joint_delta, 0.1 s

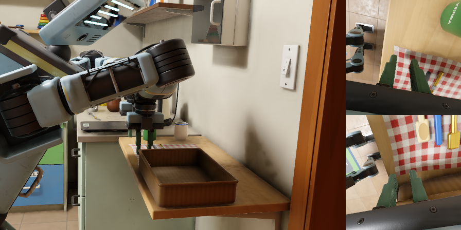R joints 142 8 -105 109 -73 73 6, 391 25 47, 0 0 -100, 100 -2 0, 23. L joints 144 60 -111 130 -82 82 -23, 398 257 46, 1 0 -100, 100 -1 1, 24. Torso joints 354. Base. Camera 167 -1125 381, 26 95 -18, 97 -25 5

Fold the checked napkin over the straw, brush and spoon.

R489493483501484483506500 L479499491505474484508500 B500500500
